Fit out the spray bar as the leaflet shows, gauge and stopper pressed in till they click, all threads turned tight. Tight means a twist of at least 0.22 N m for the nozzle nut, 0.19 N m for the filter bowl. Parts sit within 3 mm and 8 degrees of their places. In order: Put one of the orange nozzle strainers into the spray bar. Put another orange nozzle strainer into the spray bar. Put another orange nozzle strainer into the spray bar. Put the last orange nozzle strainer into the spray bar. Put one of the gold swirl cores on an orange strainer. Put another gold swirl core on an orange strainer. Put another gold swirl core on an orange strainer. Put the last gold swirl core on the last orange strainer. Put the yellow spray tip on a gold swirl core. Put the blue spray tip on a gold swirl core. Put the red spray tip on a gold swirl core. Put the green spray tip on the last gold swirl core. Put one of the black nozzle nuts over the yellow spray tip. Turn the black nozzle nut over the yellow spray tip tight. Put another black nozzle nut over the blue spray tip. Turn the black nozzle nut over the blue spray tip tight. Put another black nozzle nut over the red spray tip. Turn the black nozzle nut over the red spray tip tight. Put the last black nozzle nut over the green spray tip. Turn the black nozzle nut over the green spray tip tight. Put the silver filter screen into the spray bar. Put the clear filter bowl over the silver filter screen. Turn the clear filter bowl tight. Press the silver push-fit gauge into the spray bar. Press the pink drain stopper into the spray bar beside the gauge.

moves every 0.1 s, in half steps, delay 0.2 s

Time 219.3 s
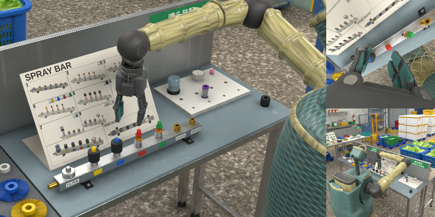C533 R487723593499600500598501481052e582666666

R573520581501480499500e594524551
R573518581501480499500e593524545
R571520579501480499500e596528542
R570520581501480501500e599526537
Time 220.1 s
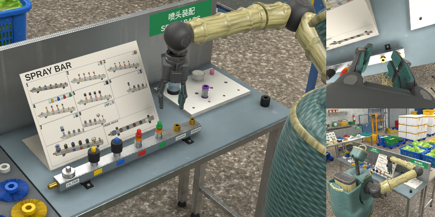C533 R518732628496600500599504512052e624678687

R495526599501472501500e535530509
R466524596503474500500e502522504
R443524586503474500500e476516500
R427522577504476501500e453514496
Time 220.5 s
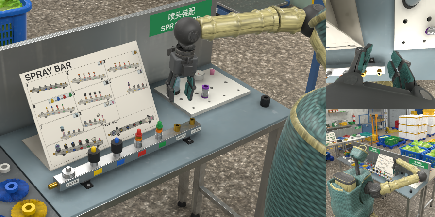C533 R523737649496600500595504531052e638684690

R416518570503478503500e442516494
R412518563503480503500e431512490
R413518562503482503500e431508487
R417518557503482503500e433512486
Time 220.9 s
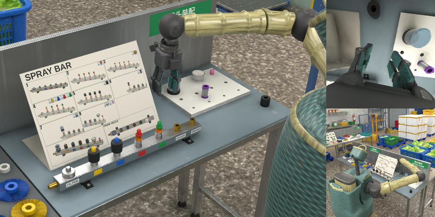C533 R509742667495600500588504548052e630688690

R428514548503484503500e438510485
R445508534503488503500e452504487
R466504520503494503500e473500492
R482502508e487504497
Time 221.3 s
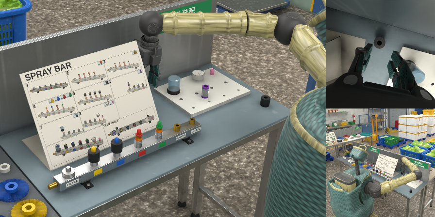C533 R493746679495600499580505559052e616691687

R493500502501498501500
hold
R499498499
hold
